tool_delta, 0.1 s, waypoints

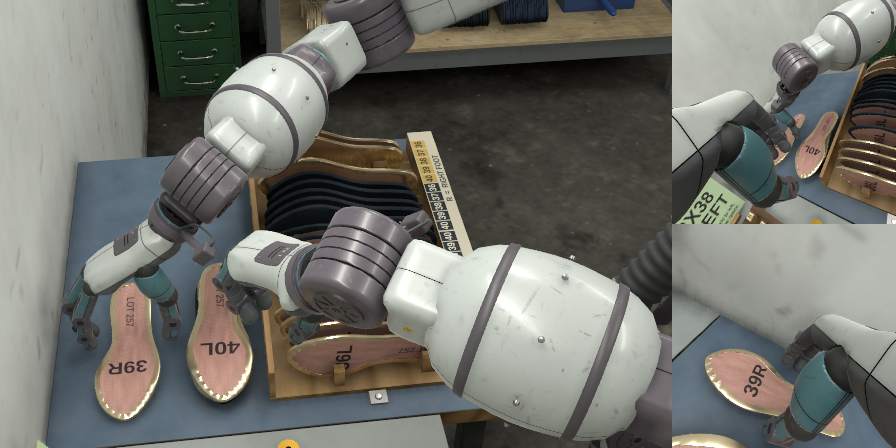R -270 960 881, 0 100 -8, -99 0 -10, 83, tips 21 7 153, 30 110 155, 6 110 154. L -59 780 741, -2 98 20, 79 14 -60, 36, tips 21 -30 153, 30 -86 155, 6 -86 155. Base. Camera 993, 0 66 75, 100 -1 0

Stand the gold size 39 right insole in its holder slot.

R501501520500499501487t500507500i500493500m500493500 L500501500500500501501t500501500i500500500m500500500 B500500500
